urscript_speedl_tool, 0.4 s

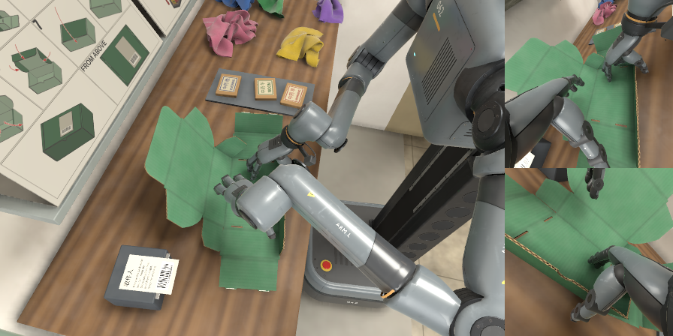R 74 780 516, 16 99 -1, -99 16 6, 96, tips 18 -7 123, 29 106 123, 6 107 124, -13 40 66. L 10 691 350, 14 99 -2, 55 -10 -83, 96, tips 17 37 106, 32 -129 106, 6 -131 107, -21 -131 104. Base. Camera 808, 2 83 56, 100 -2 0

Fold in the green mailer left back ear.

speedl(in_tool([0.000, 0.000, 0.000, 0.00, 0.00, 0.00]), a=5) # right
rq_move(0) # right
set_thumb([0.001, -0.003, -0.001]) # right
set_index([0.000, 0.000, 0.000]) # right
set_middle([0.000, 0.003, 0.000]) # right
set_ring([0.000, 0.000, 0.000]) # right
speedl(in_tool([-0.058, 0.065, -0.006, 0.01, 0.20, -0.68]), a=5) # left
rq_move(0) # left
set_thumb([0.000, 0.000, 0.000]) # left
set_index([0.000, 0.000, 0.000]) # left
set_middle([0.000, 0.000, 0.000]) # left
set_ring([0.000, 0.000, 0.000]) # left
set_base([0.000, 0.000, 0.000])
